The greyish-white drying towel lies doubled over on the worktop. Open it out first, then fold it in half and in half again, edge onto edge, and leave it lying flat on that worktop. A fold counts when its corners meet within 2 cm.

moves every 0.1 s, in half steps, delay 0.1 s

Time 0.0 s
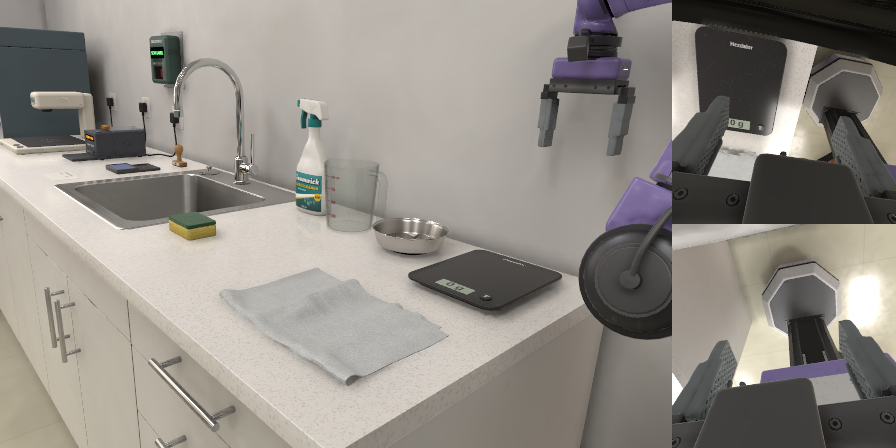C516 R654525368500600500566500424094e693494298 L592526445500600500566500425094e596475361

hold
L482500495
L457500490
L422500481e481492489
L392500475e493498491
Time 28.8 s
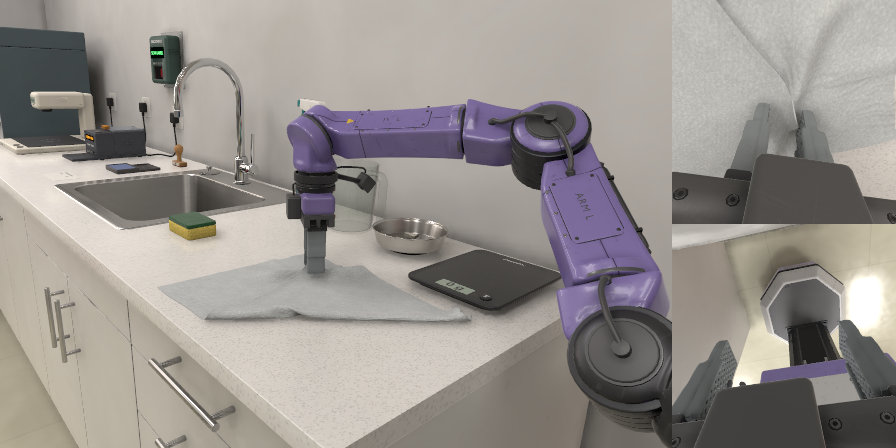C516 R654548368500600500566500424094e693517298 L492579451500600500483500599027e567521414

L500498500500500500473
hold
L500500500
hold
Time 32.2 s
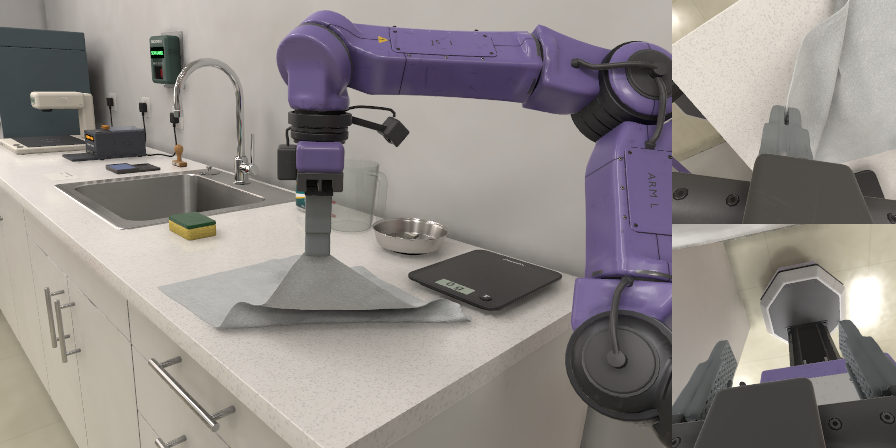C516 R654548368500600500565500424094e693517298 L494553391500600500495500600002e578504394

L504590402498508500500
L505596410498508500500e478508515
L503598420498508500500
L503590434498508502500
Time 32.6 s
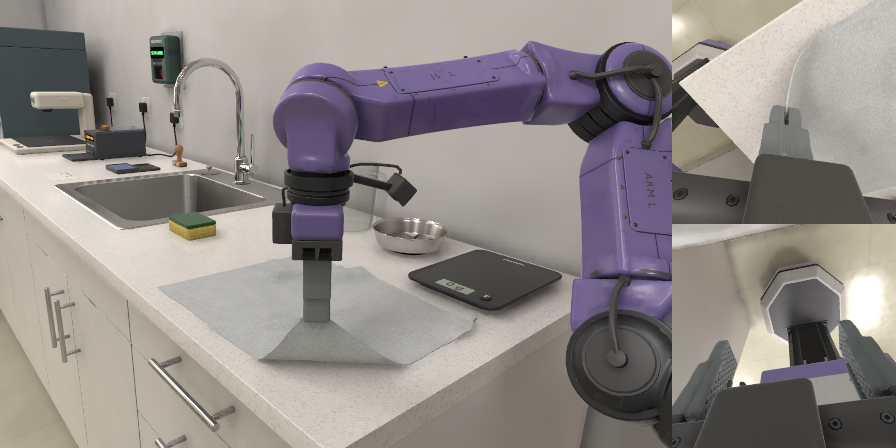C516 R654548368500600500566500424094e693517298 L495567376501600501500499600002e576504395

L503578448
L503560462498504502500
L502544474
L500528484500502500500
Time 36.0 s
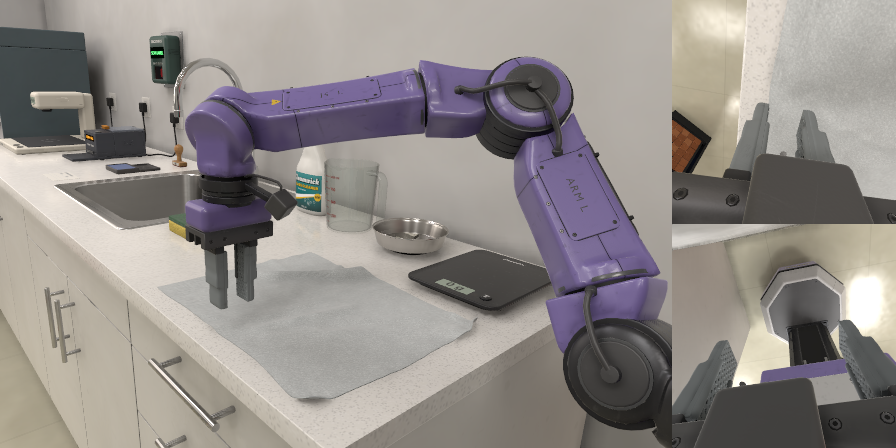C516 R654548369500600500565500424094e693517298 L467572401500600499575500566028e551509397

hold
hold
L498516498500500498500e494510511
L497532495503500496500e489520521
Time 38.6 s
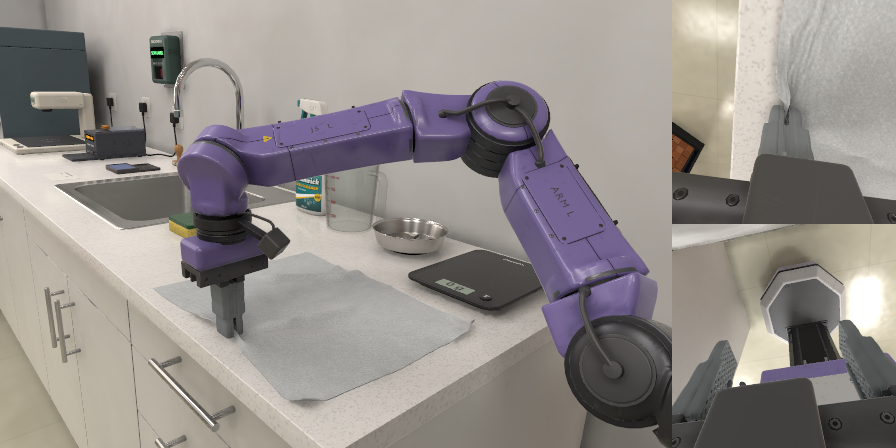C516 R654548368500600500566500424094e693517298 L466582401503600502575496566003e548515404

L516448514498500502500
L527432522
L540420532498502502500e547478495
L551416542e553478495
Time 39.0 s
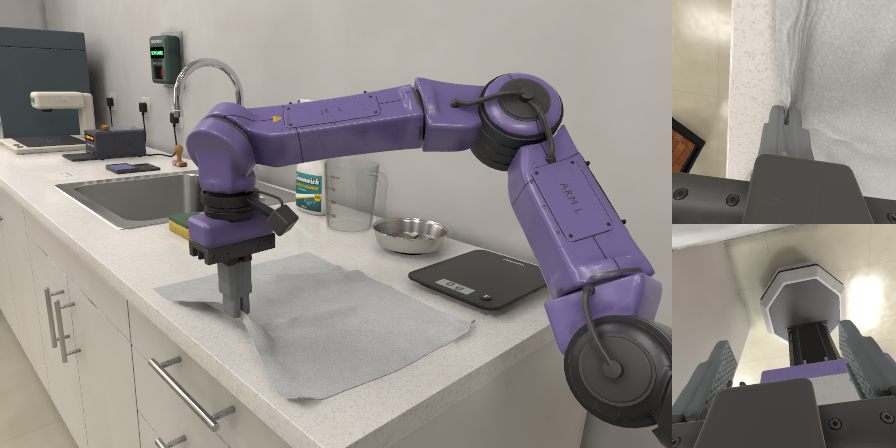C516 R654548368500600500565500424094e693517298 L469575403502600502575498566003e551513403

L557416551498502502500e559480496
L565424558e563482495
L572432563e565484495
L570444560e561488495
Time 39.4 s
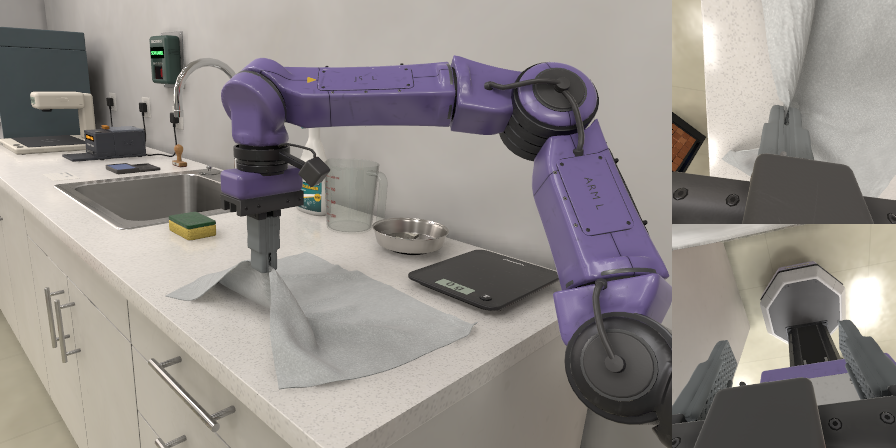C516 R654548368500600500566500424094e693517298 L479561412500600500576499565003e562509402

L565458556500502500500
L551472542
hold
L514494512500500500500
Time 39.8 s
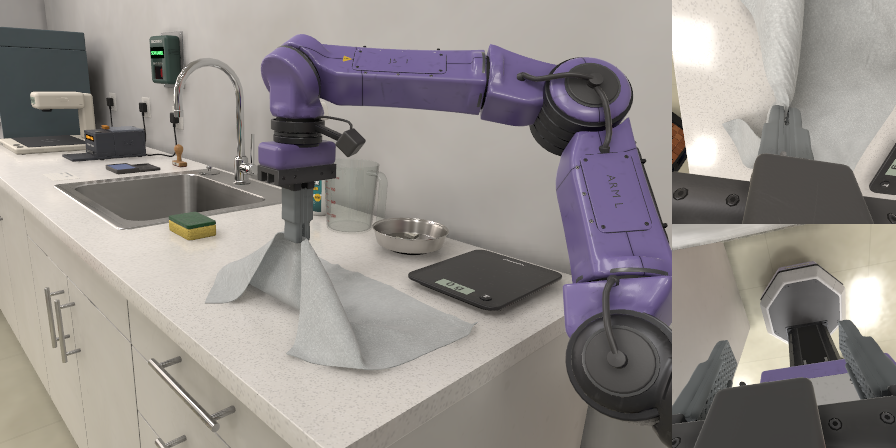C516 R654548368500600500566500424094e693517298 L488555419500600500576500564003e570508401

hold
hold
L500500500
hold
hold
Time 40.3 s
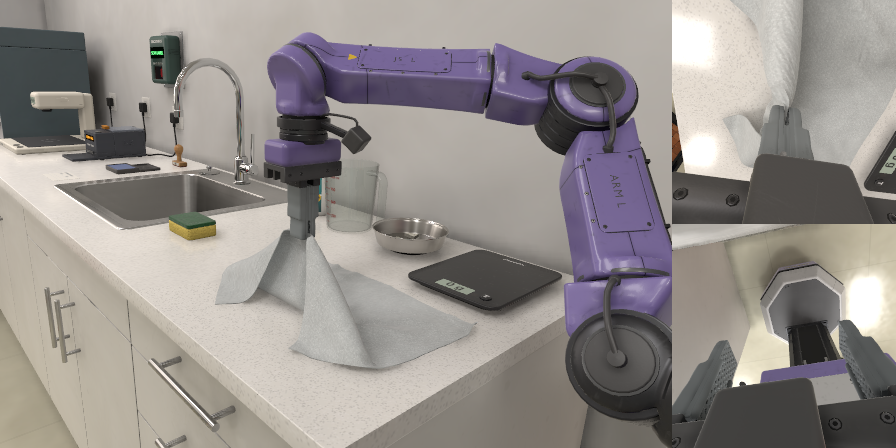C516 R654548368500600500566500424094e693517298 L489555420500600500576500565003e570508401

L514506512
L531514527
L552526544e544514514
L565538556500502500500e556520518
L572554561e562526521
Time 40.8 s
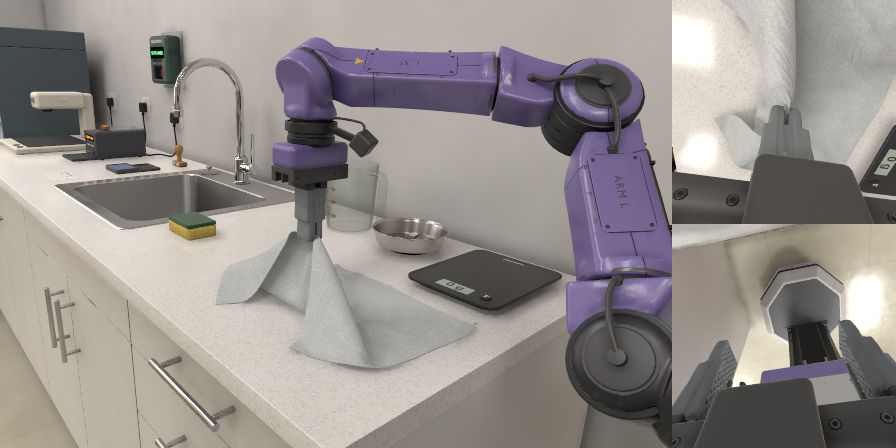C516 R654548368500600500565500424094e693517298 L492557423500600500576500565003e573508402

L572566561e560528521
L569576556e558530520
L563580553e552532521
L552576544500502500500
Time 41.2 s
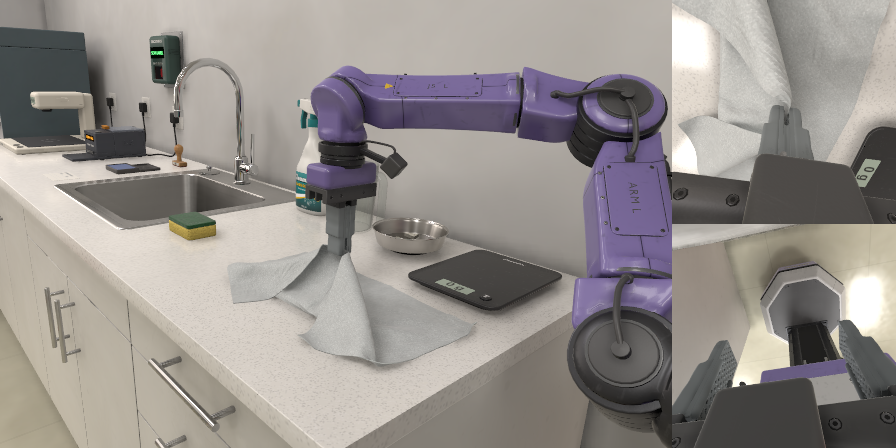C516 R654548368500600500565500424094e693517298 L503566432500600500577500564003e583513405

L541568536
L531556525
L522542517
L513526510
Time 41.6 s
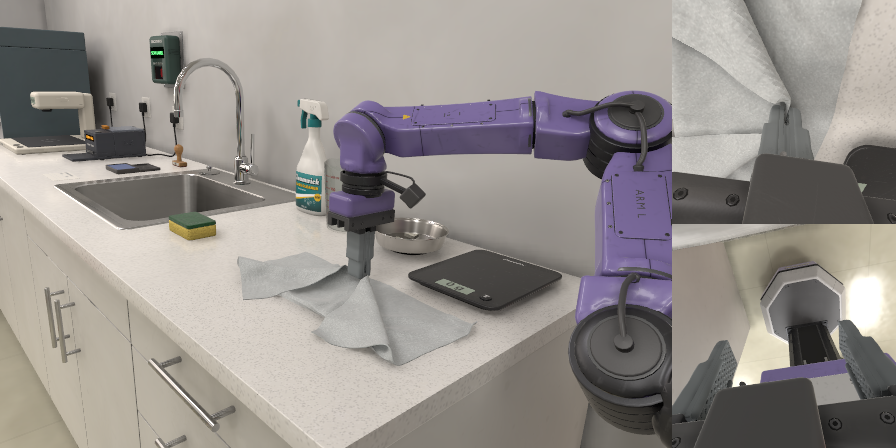C516 R654548369500600500566500424094e693517298 L511577438500600500577500564003e589517408

hold
hold
hold
hold
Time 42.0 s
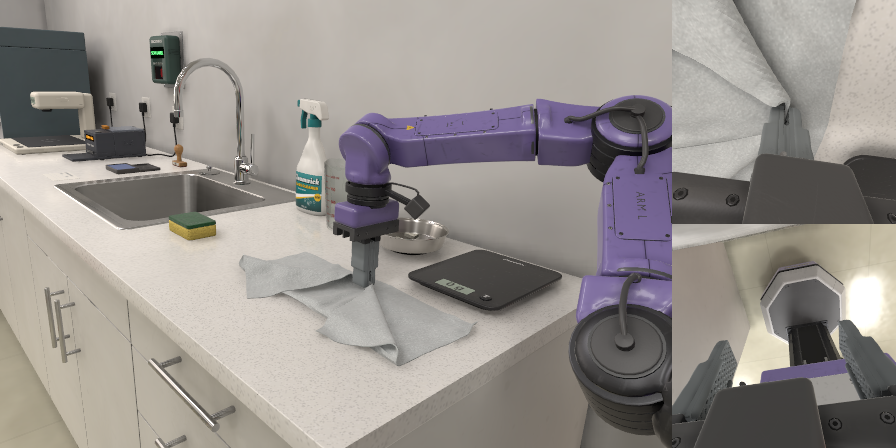C516 R654548368500600500566500424094e693517298 L512580439500600500577500563003e590518408

L500500500500500500521
hold
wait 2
L502492500
L504480503
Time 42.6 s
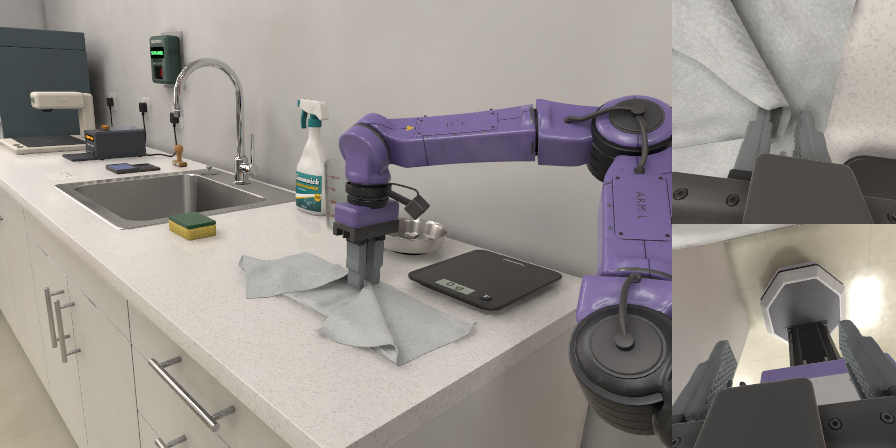C516 R654548368500600500565500424094e693517298 L512581440500600500577500563024e590518408

L502462502500498500500
L496446499500494500500e492486489
L473436494500490500500e473482492
L441436486500484500500e446482498
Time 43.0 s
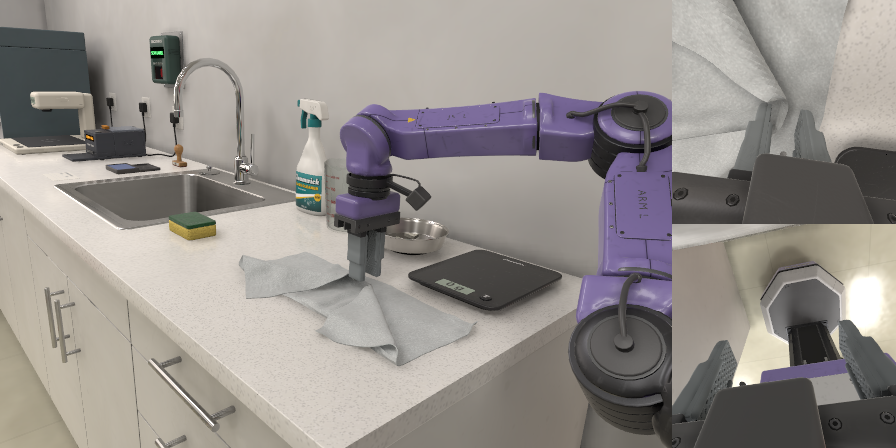C516 R654548368500600500565500424094e693517298 L512576440500600500577500564024e589516407

L408444477500478500500e419482503
L385458472500476500500e398488506
L373474468500474500500e388496506
L369492467500474500500e384504508
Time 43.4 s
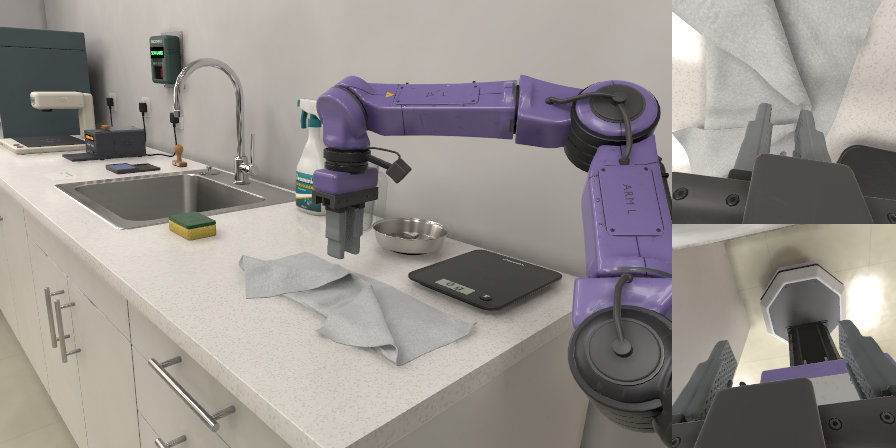C516 R654548368500600500566500424094e693517298 L501567437500600500570500571024e579514407

L373510468500476500500e386514506
L381524469500476502500e392522507
L397534473500480502500e408526505
L416536478500482502500e427526504
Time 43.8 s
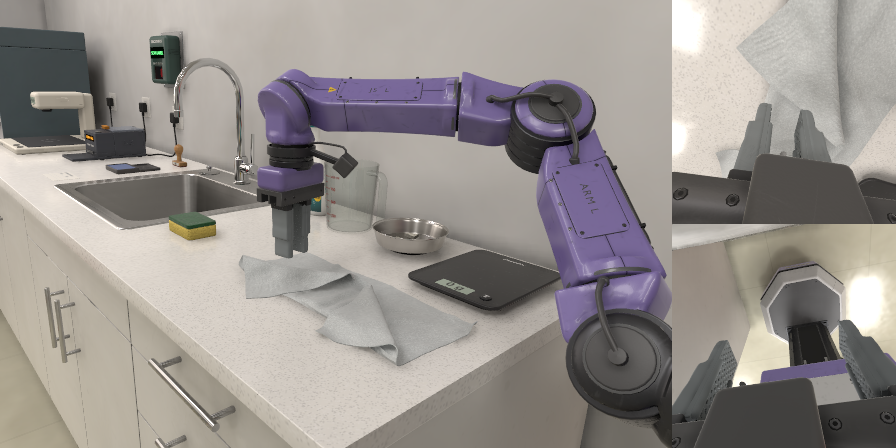C516 R654548368500600500566500424094e693517298 L482567433501600500560500580024e561515408

L441528486
L467518491500492502500
hold
hold
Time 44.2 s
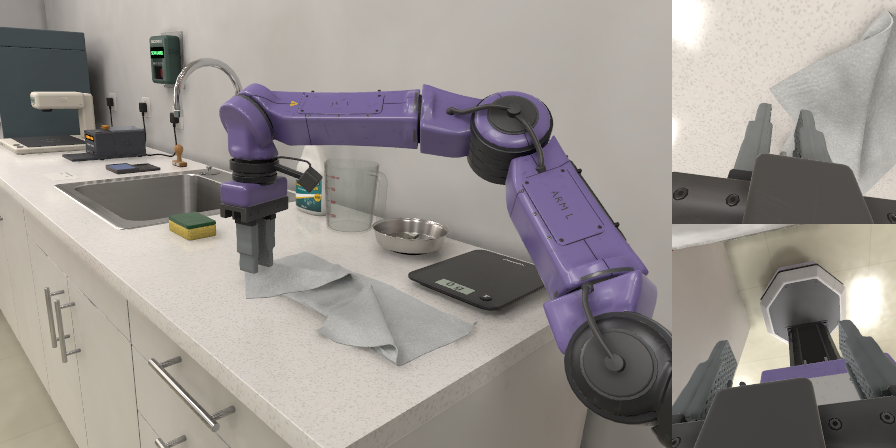C516 R654548368500600500565500424094e693517298 L471571430501600500554500584024e551518408

L498500500
hold
hold
L496516499502502498500
L494532497505502497500
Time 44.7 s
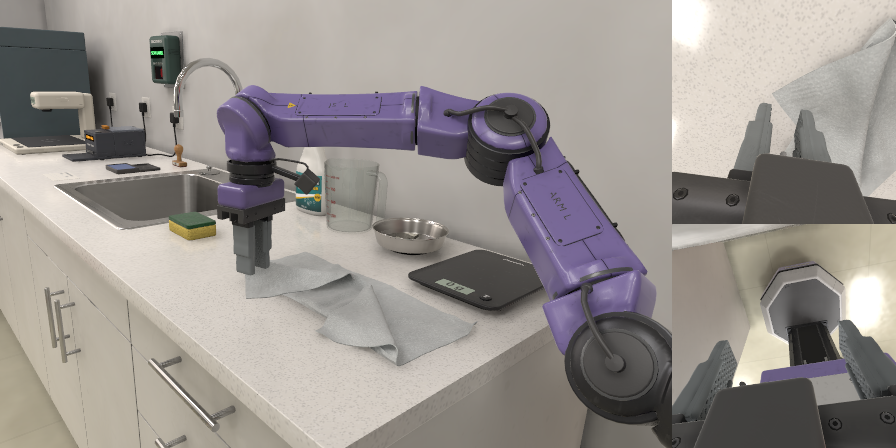C516 R654548368500600500565500424094e693517298 L470572430500600499553501585024e551518408

L494544497507502497500
L494546497507502497500
L496540499
L498534498
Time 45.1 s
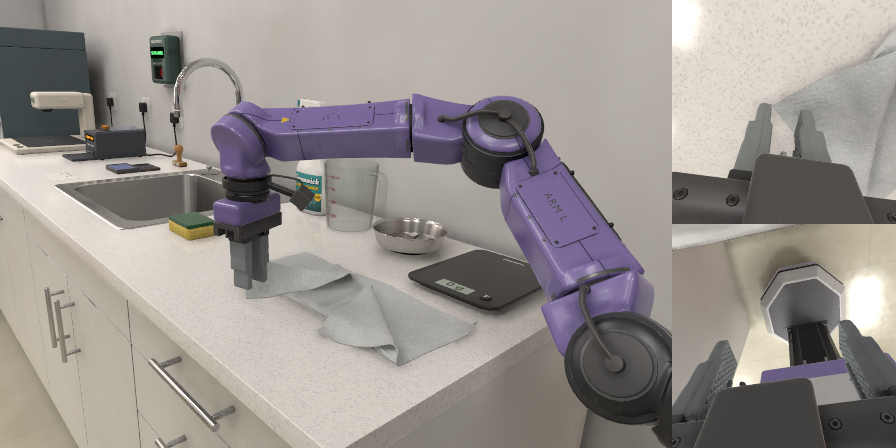C516 R654548368500600500566500424094e693517298 L469578430502600502554497584024e550519409

L500526498
L500520500
L500512500
hold
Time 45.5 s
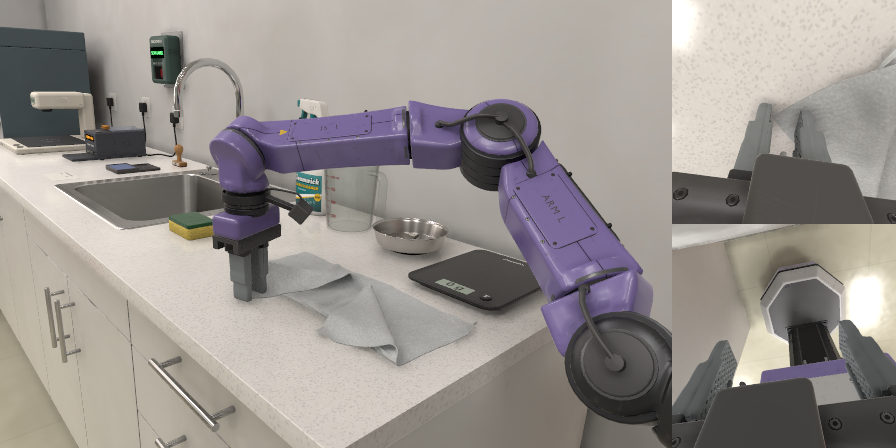C516 R654548368500600500566500424094e693517298 L469582430502600503554496584024e549520410

hold
hold
L500504500500500500490
L500502500500500500490
L500504500500500500493e501506506
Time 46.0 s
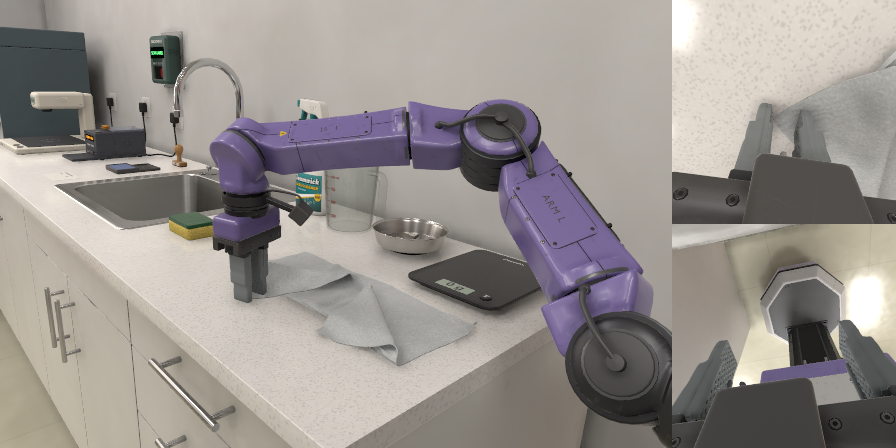C516 R654548368500600500565500424094e693517298 L469582430502600503554496584014e549520410

L500504500498500500493
hold
L500504498498500500495
hold
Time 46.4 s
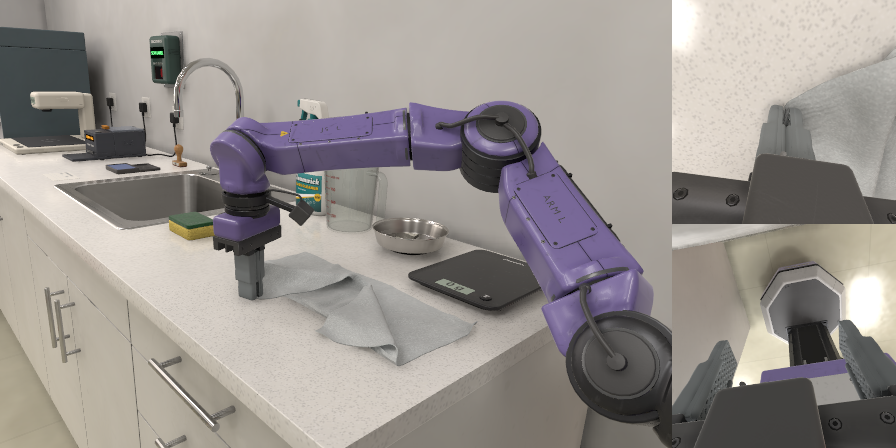C516 R654548368500600500566500424094e693517298 L469582430502600503554497584002e550521410

hold
L500502500
L500492500500498500500
L500476502500496500500
L503456507500492502500
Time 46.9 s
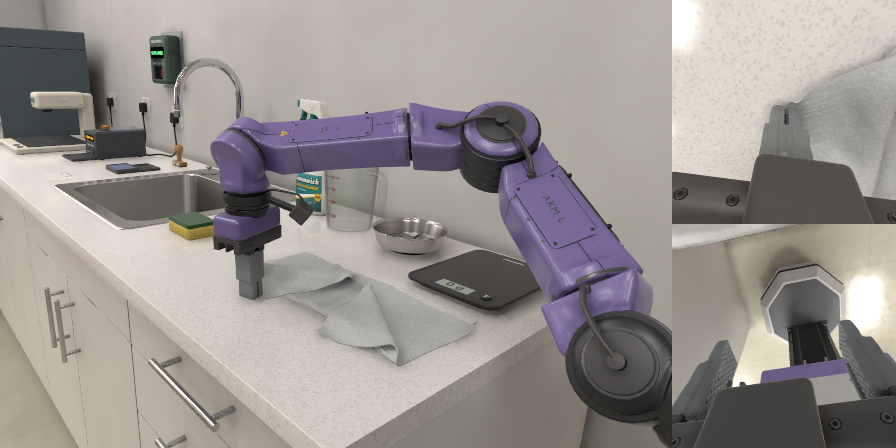C516 R654548368500600500566500424094e693517298 L469582430502600503554497584002e550521410

L507436511501490504500
L511420524501486504500
L515408536501484504500e510482487
L521408553501482504500
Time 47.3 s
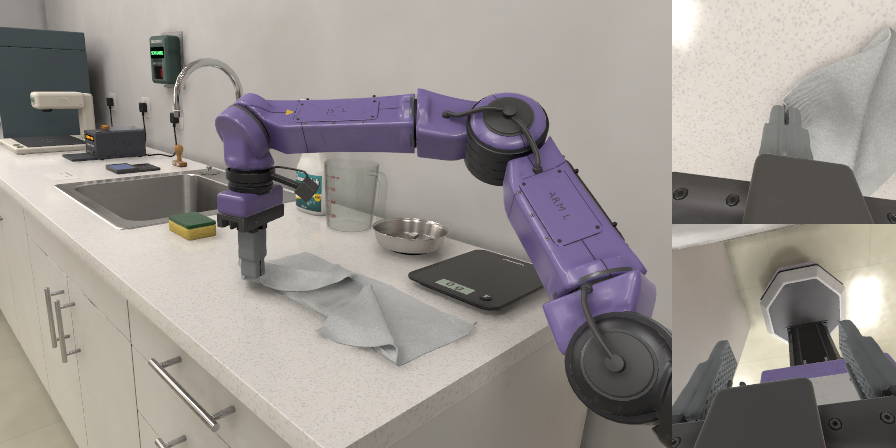C516 R654548368500600500565500424094e693517298 L470571433500600503548497588002e551518408

L525414566501480506500
L531428579501480506500
L532440585501480506500
L533456583501484504500
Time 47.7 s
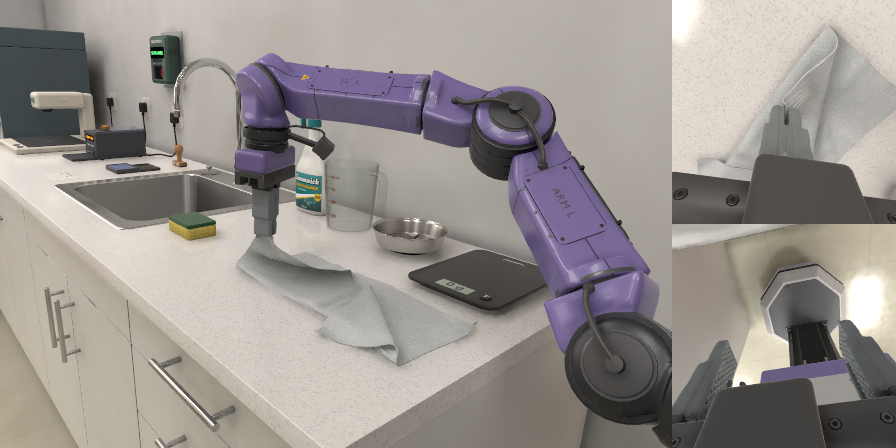C516 R654548368500600500566500424094e693517298 L474560442496600503540498592002e552516407

L528470573501486504500
L519484549
hold
L505498511502498500500
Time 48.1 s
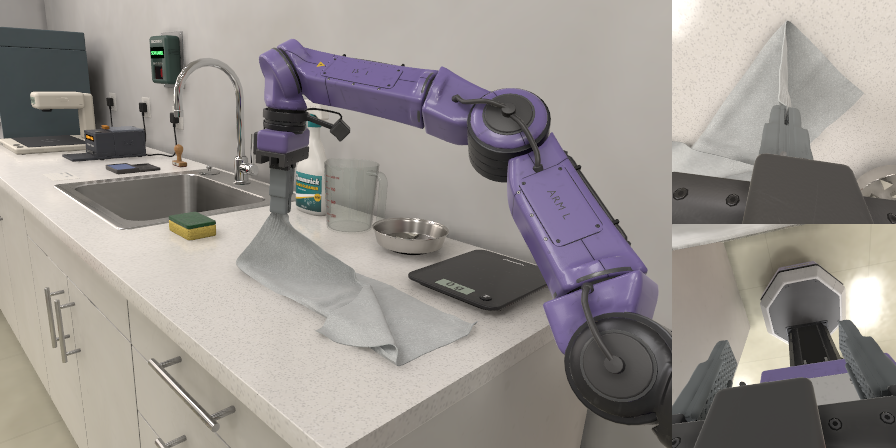C516 R654548369500600500566500424094e693517298 L478555453494600503533499594002e551517407

hold
L500500500
hold
hold
L506504517500496500500
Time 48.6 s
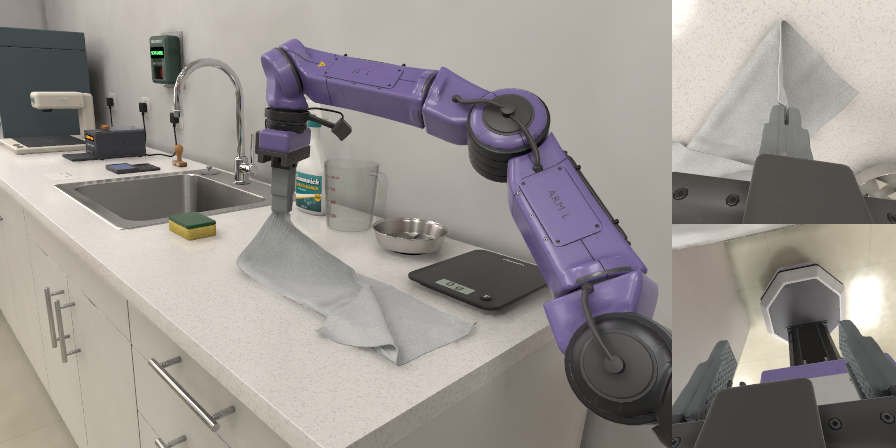C516 R654548368500600500565500424094e693517298 L478555453494600504533498594002e551517408

L511512534500492498500
L518526557502488498500e493528521
L522540572502484498500e492536527
L525556578502482498500
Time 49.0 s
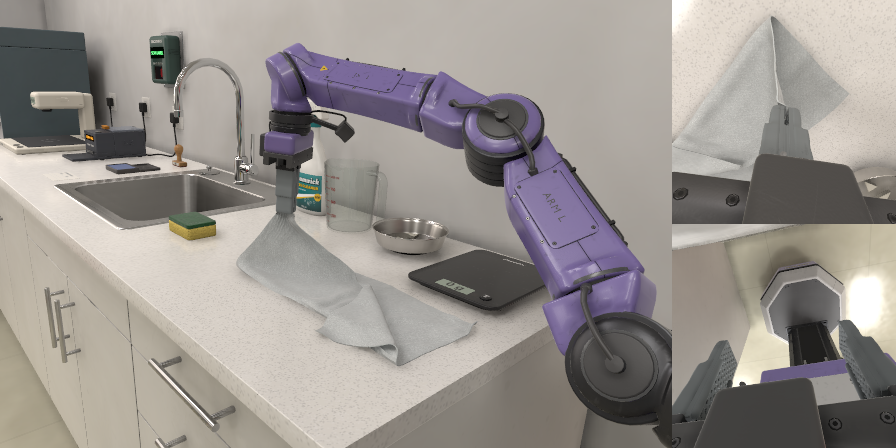C516 R654548368500600500566500424094e693517298 L480557459494600504529498596002e550519409

L525568578502480498500
L522580570502480498500
L520584559504480499500
L514580544504482499500
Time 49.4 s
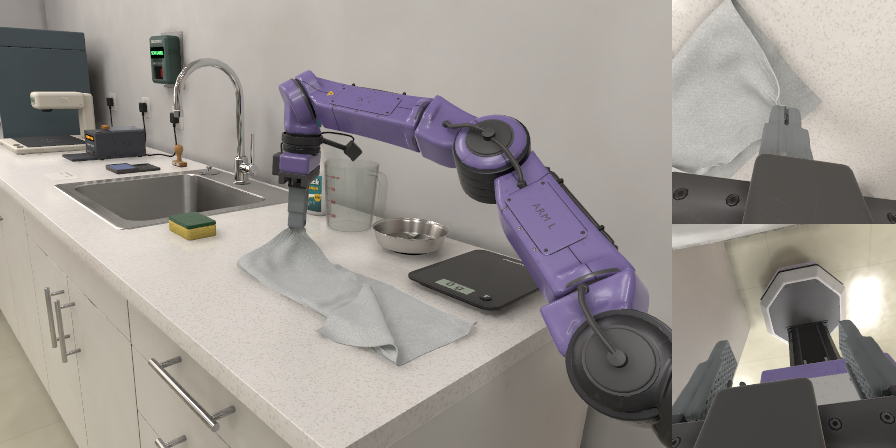C516 R654548368500600500565500424094e693517298 L484568470495600504519497598002e550525414

L512570532502484498500
L507554521502488498500
L504540515
L503526507
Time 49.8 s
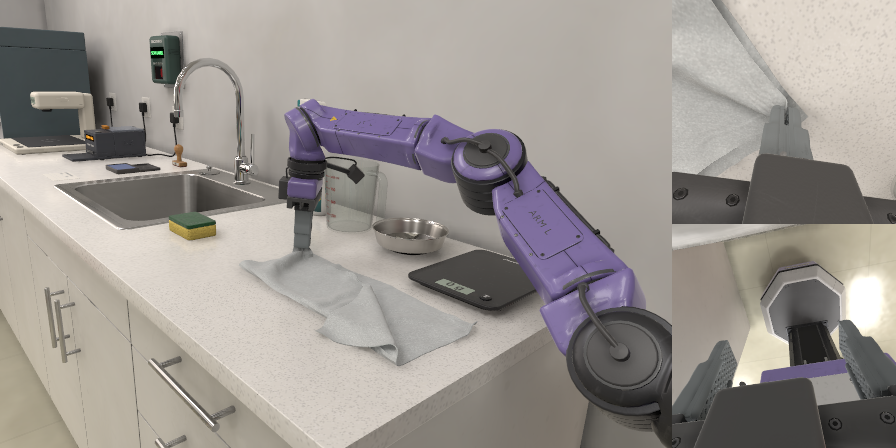C516 R654548368500600500566500424094e693517298 L486579476495600505510496599002e551531417

L502514502500498500500
hold
L500500500500498500500
hold
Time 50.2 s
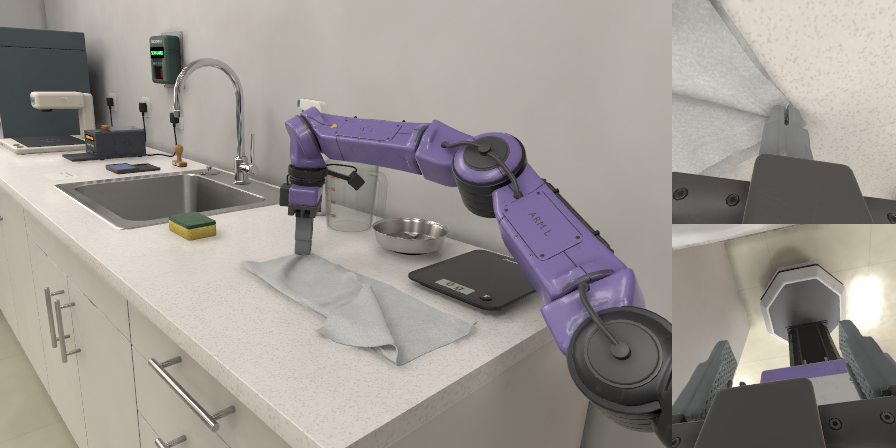C516 R654548368500600500565500424094e693517298 L486581476495600505509496599002e551531418

hold
L500500500500500500522
hold
hold
hold
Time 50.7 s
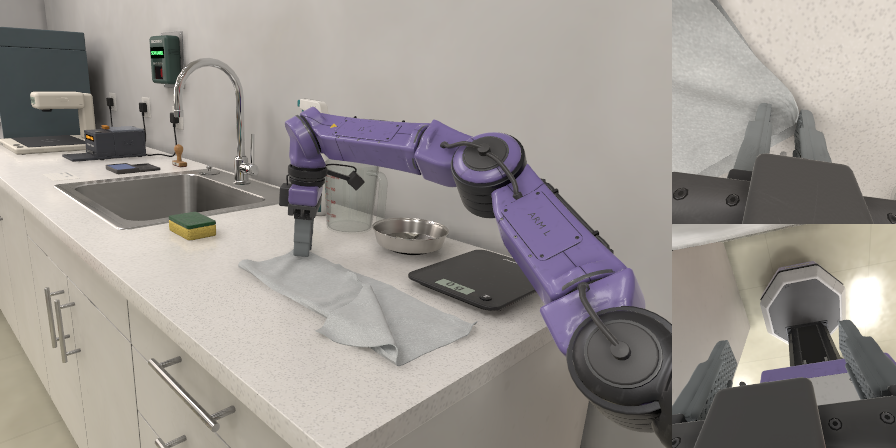C516 R654548368500600500565500424094e693517298 L486581476495600505509495599024e551531418

L500498500
L500484502e496502501
L500468502e492498497
L503448490500508500500e495486491
L506436475500516500500e504470484
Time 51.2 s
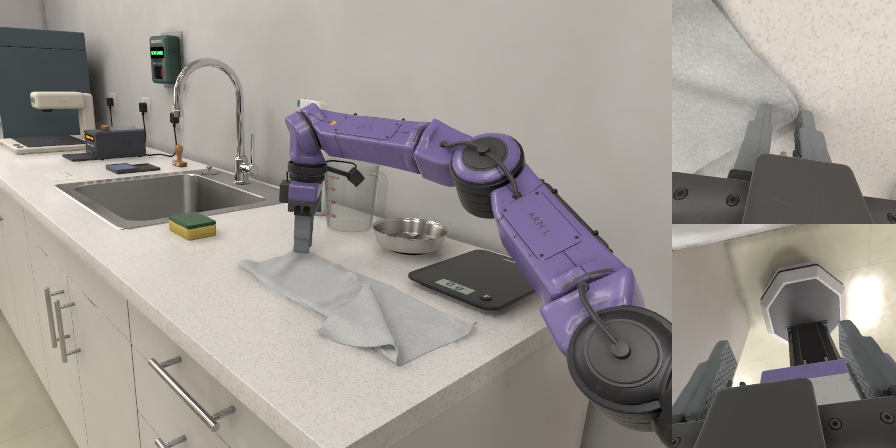C516 R654548369500600500566500424094e693517298 L486578477495600505509496599024e551531418

L510436443498530500500e533452480
L514446413496540499500e558442478
L520458390496548499500e574440476
L521470378494552499500
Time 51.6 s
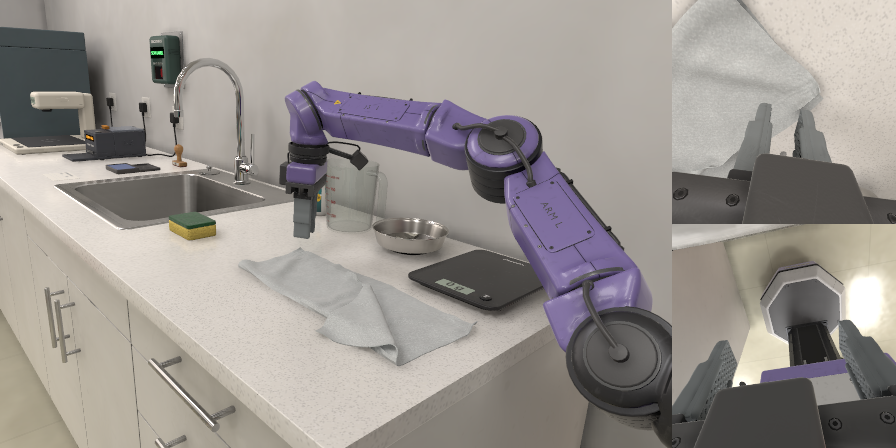C516 R654548368500600500566500424094e693517298 L487568466496600505528496596024e557523414

L522478374494554499500
L520484372494554499500
L521490370494554499500e564466475
L521494370494554499500e560472476
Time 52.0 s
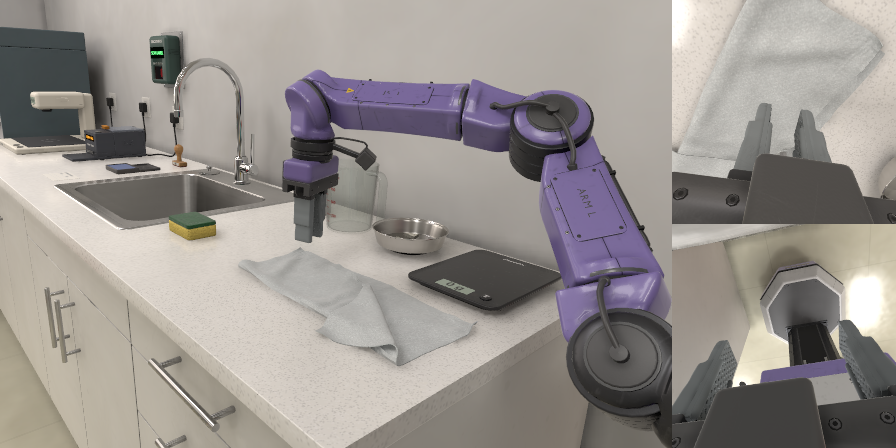C516 R654548368500600500565500424094e693517298 L490566449497600504551498586024e565517411

L522500370494554499500e555478480
L522504372496554499500e547480478
L522512370496554499500e541484480
L520518372496554497500e537488483
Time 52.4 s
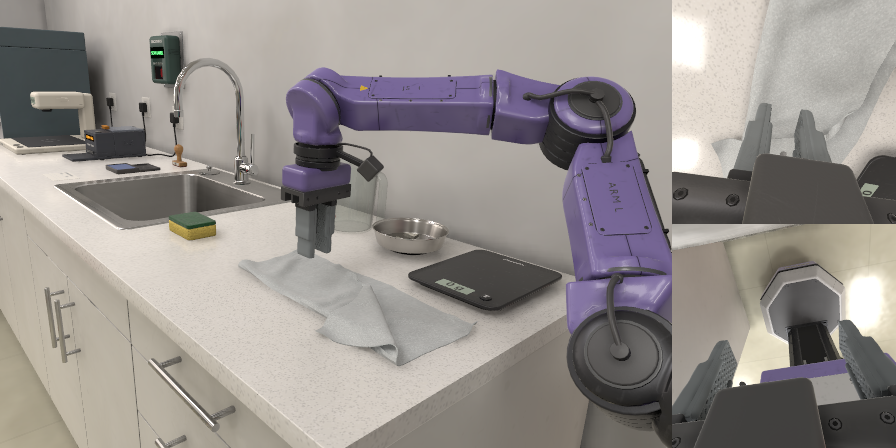C516 R654548368500600500566500424094e693517298 L493565429498600503573500568024e574513407

L520524374494554497500
L519526379494552497500
L517528395496546499500
L514526413496538499500
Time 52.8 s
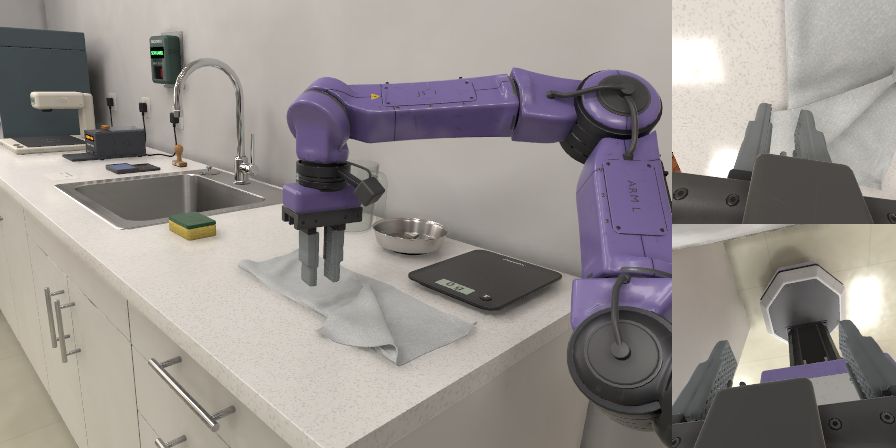C516 R654548368500600500565500424094e693517298 L496569410500600501589500545024e579511404

L510518443
Le504504503
L504504488498506500500
hold
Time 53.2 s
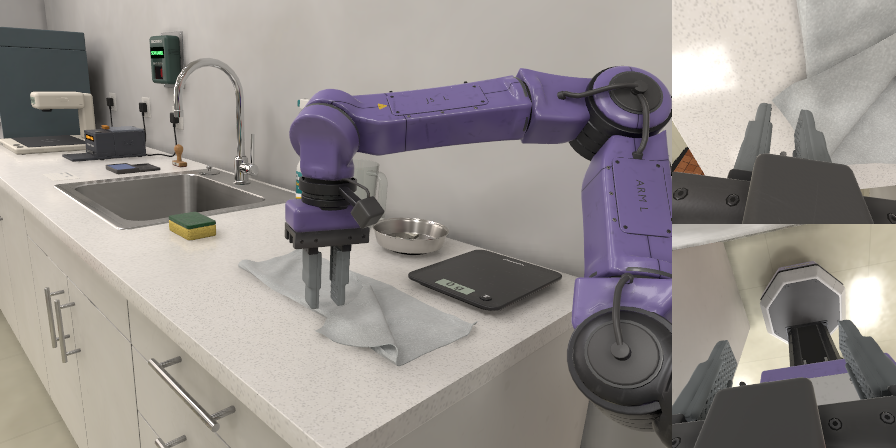C516 R654548368500600500566500424094e693517298 L497572401500600500594500533024e581510403

hold
hold
L498516500500500498500
L496532501501502496500
L494546501503502494500
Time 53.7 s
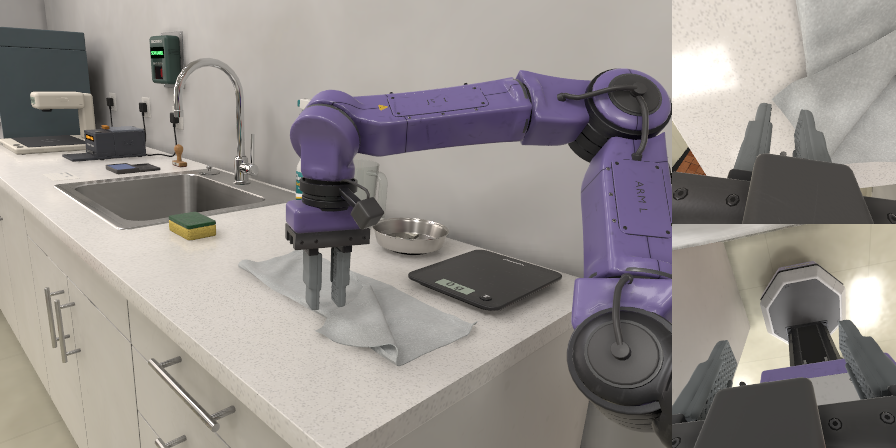C516 R654548368500600500565500424094e693517298 L497573401500600500595500532024e580511403

L496548501503502494500
L496542499
L500532500e490508513
L500524500e494510511
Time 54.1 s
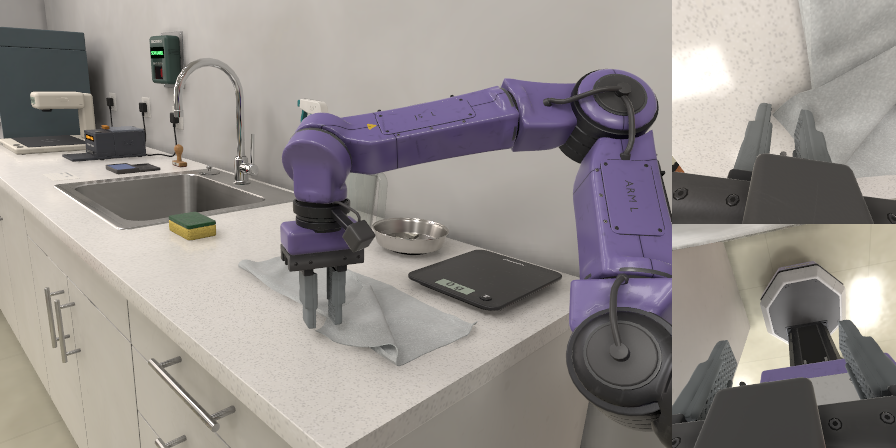C516 R654548368500600500566500424094e693517298 L496579401503600501595497531024e578511404

L500520500
hold
hold
hold
